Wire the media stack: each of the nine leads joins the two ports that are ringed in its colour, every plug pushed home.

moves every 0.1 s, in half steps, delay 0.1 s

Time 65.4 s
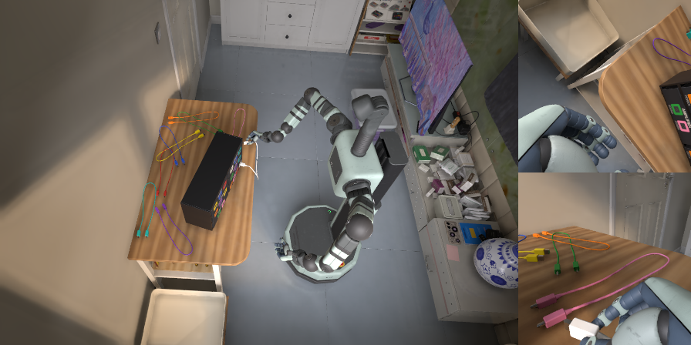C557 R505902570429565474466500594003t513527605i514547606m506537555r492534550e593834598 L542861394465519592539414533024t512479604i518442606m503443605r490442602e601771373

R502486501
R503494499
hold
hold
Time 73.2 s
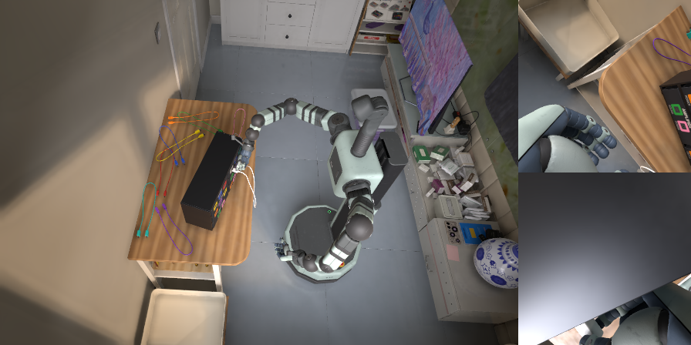C557 R492869495468506406496600507002t514528604i513547606m506538553r492537547e563836577 L542861394465519592539414533024t512479604i518442606m503443605r490442602e602771373

R510498497t501505499i501493498
Rr500499500
Rt500506498m500500501r500499501
Rt500507498
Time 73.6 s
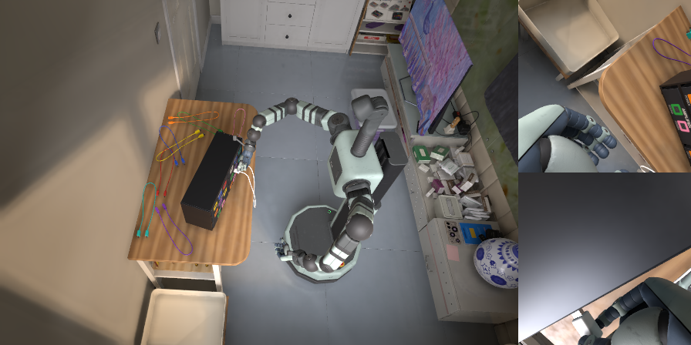C557 R494869494468506406496600507003t515526605i513547606m506538553r492536547e563837578 L542861394465519592540414533024t512479604i518442606m503443605r490442602e602771373

hold
hold
hold
R500500500499494497500
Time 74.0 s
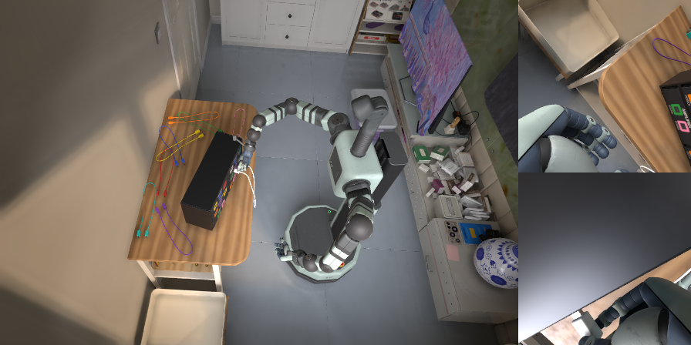C557 R494869494468506406496600507003t514526604i513547606m506538554r492536548e563837578 L542861394465519592539414533024t512479604i518442606m503443605r490442602e602771373

R499500502496490494500
R497502501493484491500
R497502501492478488500
R497500501493476486500
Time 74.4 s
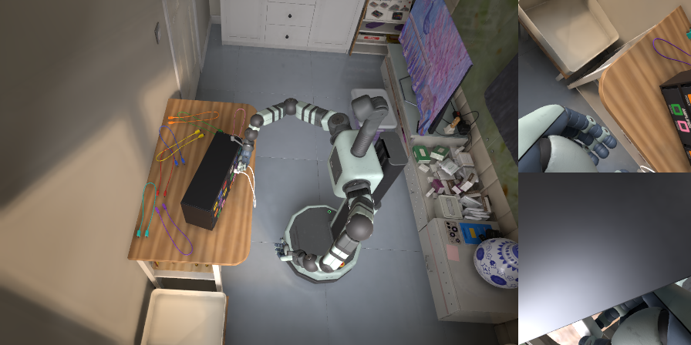C557 R494870494475504403500600504003t514526604i513547606m506538554r492536548e561836576 L542861394465519591539414533024t512479604i518442606m503443605r490442602e602771373

R497502501493476486500
R497502501491476485500
R490504503490478487500t499508498i501493497
R477508504493480491500t499509497i501491496
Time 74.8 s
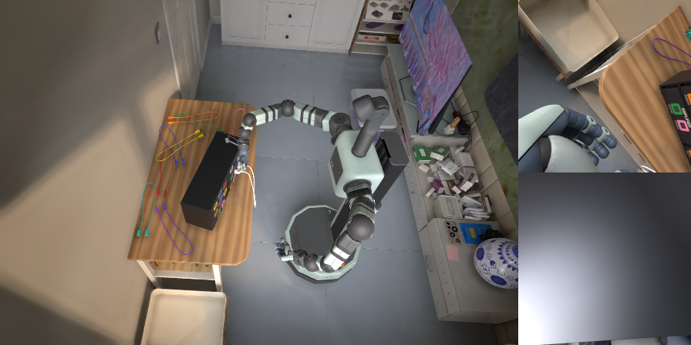C557 R495869494491500400510599499003t514526604i513547606m506538554r492536548e555832568 L544860394465519592540415533024t512479604i518442606m503443605r490442602e601771373

R472510506495480491500t500511497i502490496m500500499r500500499
R479516504t501512496i502488495
R488530504t501514496i502487495r500501499
Rt502515495i503486494
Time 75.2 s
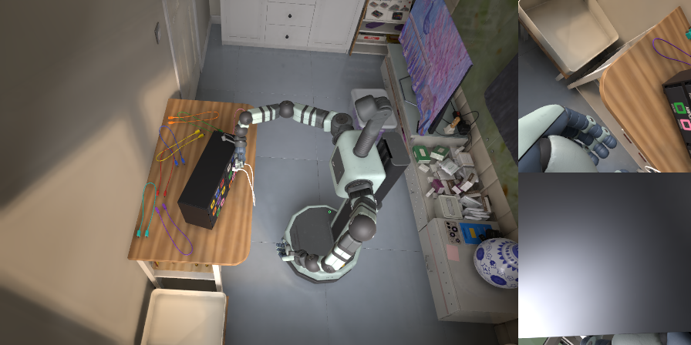C557 R491865495491497400512599496003t513527604i514546605m506538553r492536547e553830565 L544860394464519592540415533024t512479604i518442606m503443605r490442602e601771373

hold
hold
Rt502514495
hold
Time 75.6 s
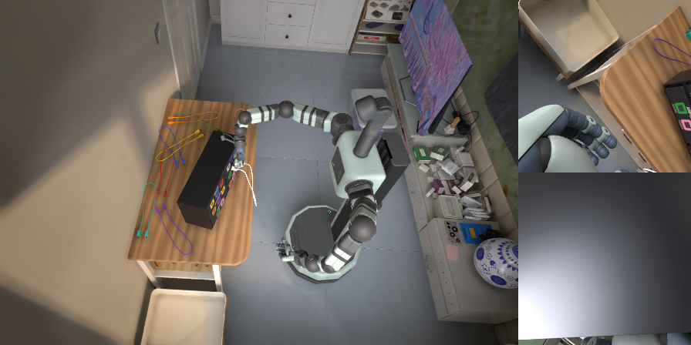C557 R491865495491497400513599496002t512528604i517546605m506538553r492536547e552829564 L544860394464519592540415533024t512479604i518442606m503443605r490442602e601771373

hold
hold
hold
hold
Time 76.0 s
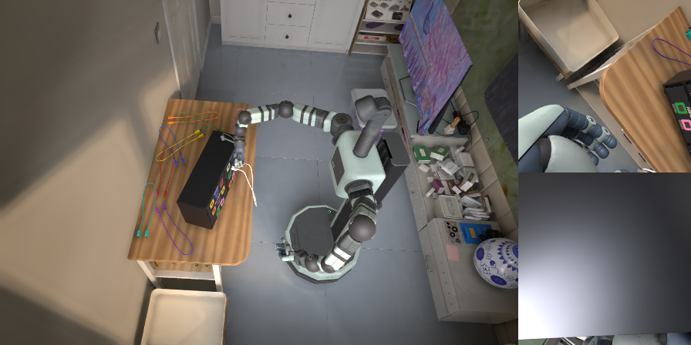C557 R490865495491497400513599496001t511528604i518546605m506538553r492536547e552829564 L544860394464519592540415533024t512479604i518442606m503443605r490442602e601771373

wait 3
R498540499
R499544497503476497500
R497550497507474494500
R494554498509472495500
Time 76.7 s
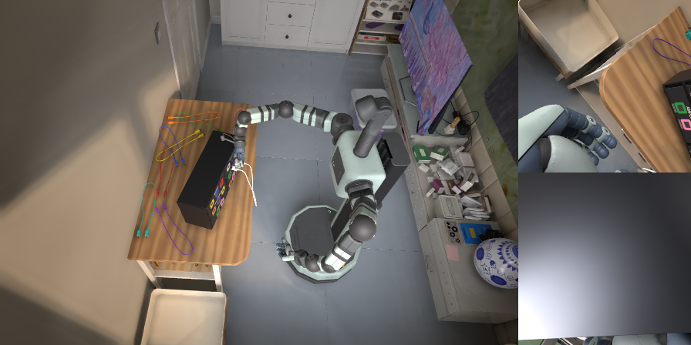C557 R491866495493499400515599498001t510528604i518546605m506538553r492536547e551828563 L544860394464519592540415533024t512479604i518442606m503443605r490442602e601771373

R487558495510472497500
R481512505499500497500e503500503
R483510506498496499500
hold
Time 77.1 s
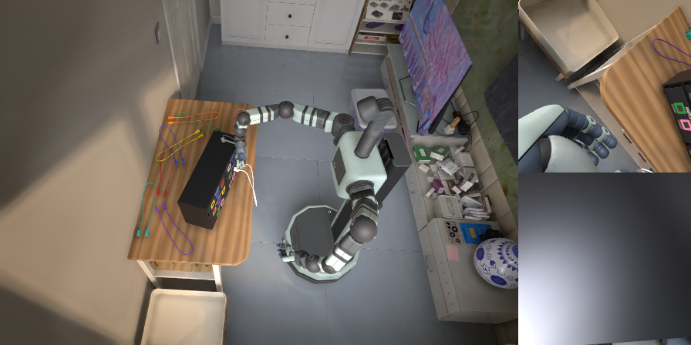C557 R493867495493504400520598502001t510528604i518546605m506538553r492536547e550826560 L544860393464519592540415533024t512479604i518442606m503443605r490442602e601771373

hold
hold
hold
hold
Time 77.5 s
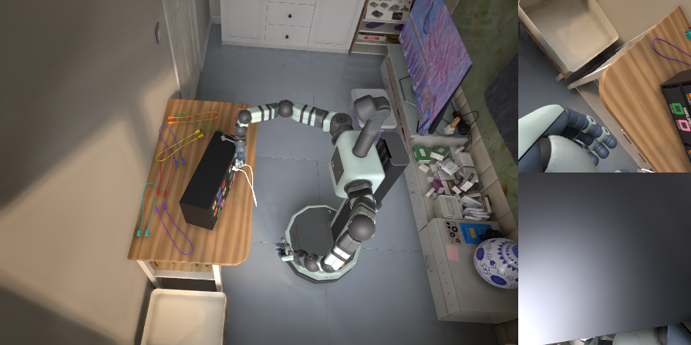C557 R492866495489505401518598502001t510529603i518546605m506538553r492536547e552828564 L544860394464519592540415533024t512479604i518442606m503443605r490442602e601771373

hold
hold
hold
hold
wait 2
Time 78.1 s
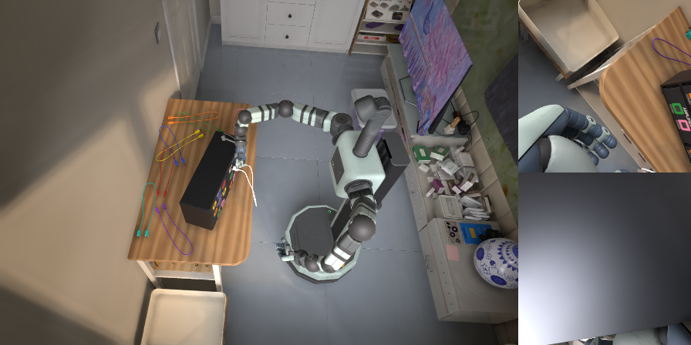C557 R492866495489505401518598503000t509529603i518546605m506538553r492536547e552828564 L544860394464519592540415533024t512479604i518442606m503443605r490442602e601771373

R500522504
R503520503
R511516500
R518512499
R520506497493488495500
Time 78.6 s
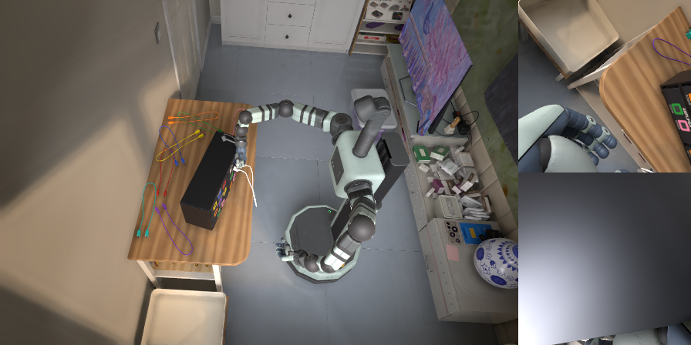C557 R493867495489506401518598504000t509529603i518546605m506538553r492536547e552829565 L543860394464519592540414533024t512479604i518442606m503443605r490442602e601771373

R523504496495496496500
R522506494496508500500
R517502496498520506500t504508498i498490496
R514500497500528506500t503505499i497494498
